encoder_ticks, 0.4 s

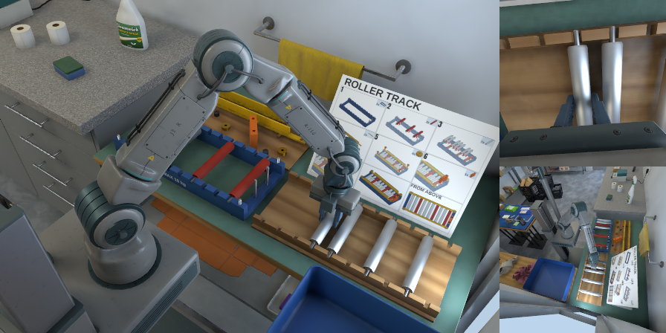R joints 21 40 -25 104 24 42 -61, 450 -329 36, 0 0 -100, 2 -100 0, 27. Torso joints 476. Base. Camera -247 -539 912, 59 39 -70, 56 -83 1
2291,2500,1761,3227,2324,2526,1356,27,476,0,0,2048

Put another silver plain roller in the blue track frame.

2273,2460,1744,3227,2300,2564,1377,0,476,0,0,2048
